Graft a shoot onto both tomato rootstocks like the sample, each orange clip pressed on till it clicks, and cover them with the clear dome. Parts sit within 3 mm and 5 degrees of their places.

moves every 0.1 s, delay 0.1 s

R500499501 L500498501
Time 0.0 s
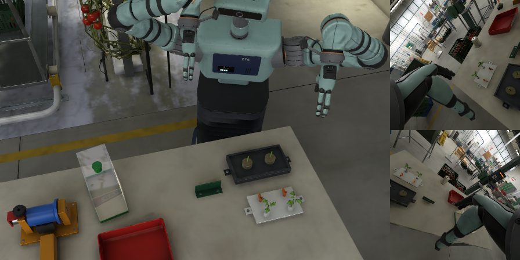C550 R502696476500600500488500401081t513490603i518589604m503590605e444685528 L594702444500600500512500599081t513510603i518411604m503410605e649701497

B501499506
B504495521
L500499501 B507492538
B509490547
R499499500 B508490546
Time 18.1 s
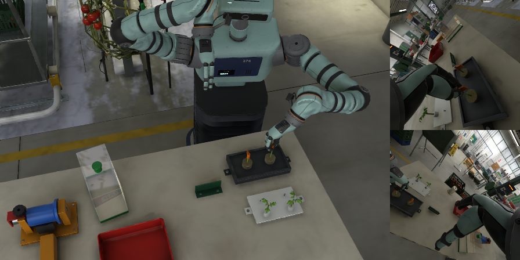C550 R514696466500600500504500400081t513490603i518589604m503590605e449685508 L570757447500600500587500550002t512467605i518454605m504452606e648743490

L501501501500498500500
L501503502
L500503502
L500503501
L500504501
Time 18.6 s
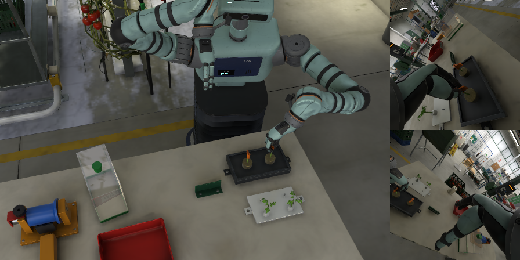C550 R514696466500600500504500400081t513490603i518589604m503590605e449685508 L570759447500600500586500551002t512467605i518454605m504452606e648744491

L500503501
hold
hold
hold
L500499501t501490496i500505497m500505497
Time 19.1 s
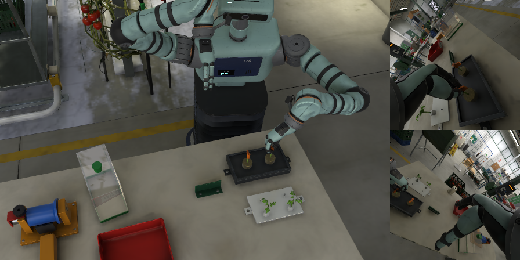C550 R514696466500600500504500400081t513490603i518589604m503590605e449685508 L570760447500600500586500551002t512467605i518454605m504452606e649745491

L500501502t501489495i500506497m500506497
L500503502500499500500t501488495i500507497
L500504501t501488496i499506498m500506498
L500504501
L500505501t501487496i499506498m500506498
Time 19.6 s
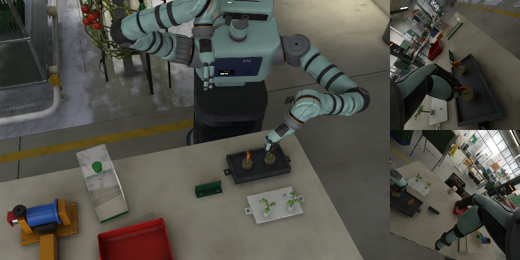C550 R514696466500600500504500400081t513490603i518589604m503590605e449685508 L570761447500600500585500552000t512467604i518456605m503453605e649746491

L500505501t501485494i499507497m501507497
Lt502483494i499508497
L500502500
L500500501m500508497
L500498501t501484493
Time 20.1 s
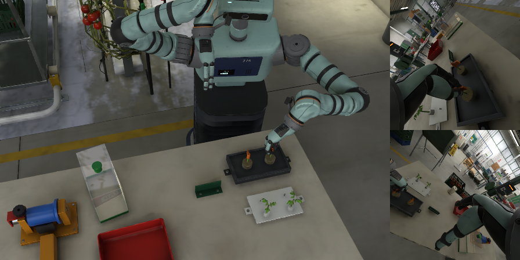C550 R514696466500600500504500400081t513490603i518589604m503590605e449685508 L570762447500600500585500552000t512466605i517456605m504452606e649746491

L500496501
L500495501
hold
hold
hold
L500497501t500492497i500504498m501504498
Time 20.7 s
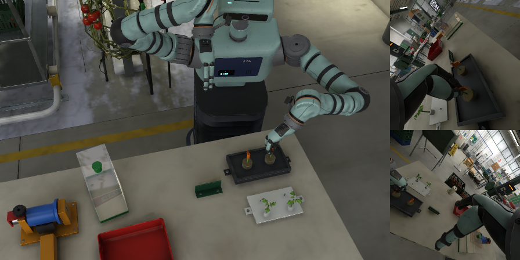C550 R514696466500600500504500400081t513490603i518589604m503590605e449685508 L570761447500600500585500552000t512466604i517455605m503453606e649746491

L500498501t500501500i500501500m500501500
Li500499500m500499500
Lt500501500i500498500m500498500
Lt500501500i500498500
L500497501t500502500i500497500m500497500
L500489501t501509500i500491500m500492499
L500481501i500491500
L500479501m501495499
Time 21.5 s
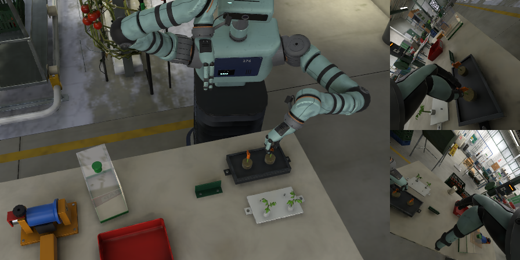C550 R514696466500600500504500400081t513490603i518589604m503590605e449685508 L570758447500600500585500552013t512473605i517449605m503446606e649743491

L499481502i500497500m501499500
L500488502
L500495501
hold
hold
